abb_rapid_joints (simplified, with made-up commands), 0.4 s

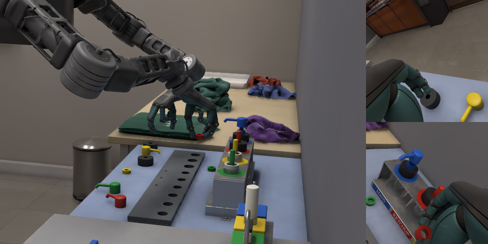R joints 55 26 -83 104 26 -68 60, 487 29 159, 0 -1 -100, 92 40 0, 20, tips 15 28 124, 24 62 126, 7 63 125, -10 42 56. L joints 24 62 -52 107 95 -79 -99, 328 257 110, 0 0 -100, 64 77 0, 64, tips 15 -7 124, 24 -86 125, 7 -86 125, -10 -40 66. Torso joints 461. Base. Camera 712 -1510 559, -17 96 -23, 98 19 4
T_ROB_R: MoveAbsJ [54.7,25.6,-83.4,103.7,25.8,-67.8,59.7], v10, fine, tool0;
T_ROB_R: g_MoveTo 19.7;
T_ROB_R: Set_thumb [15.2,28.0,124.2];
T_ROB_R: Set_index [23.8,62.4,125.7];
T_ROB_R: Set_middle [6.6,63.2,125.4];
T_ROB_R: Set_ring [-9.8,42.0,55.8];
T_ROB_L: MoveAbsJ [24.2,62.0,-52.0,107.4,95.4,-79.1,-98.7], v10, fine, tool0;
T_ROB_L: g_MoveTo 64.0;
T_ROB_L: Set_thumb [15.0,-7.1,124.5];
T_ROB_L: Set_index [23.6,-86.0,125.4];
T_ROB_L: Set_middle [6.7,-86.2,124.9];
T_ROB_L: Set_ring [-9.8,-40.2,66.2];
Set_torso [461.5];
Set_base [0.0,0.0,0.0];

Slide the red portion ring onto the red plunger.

T_ROB_R: MoveAbsJ [60.3,15.5,-79.5,87.1,31.2,-67.8,56.2], v300, fine, tool0;
T_ROB_R: g_MoveTo 4.7;
T_ROB_R: Set_thumb [16.0,38.0,121.7];
T_ROB_R: Set_index [22.9,57.4,124.4];
T_ROB_R: Set_middle [6.4,58.0,123.5];
T_ROB_R: Set_ring [-9.8,42.1,55.7];
T_ROB_L: MoveAbsJ [18.8,69.1,-53.9,106.5,94.4,-80.6,-117.7], v300, fine, tool0;
T_ROB_L: g_MoveTo 64.4;
T_ROB_L: Set_thumb [15.3,-6.6,124.7];
T_ROB_L: Set_index [23.6,-85.8,125.4];
T_ROB_L: Set_middle [6.9,-86.1,125.1];
T_ROB_L: Set_ring [-9.8,-40.3,66.2];
Set_base [0.0,-0.1,0.0];
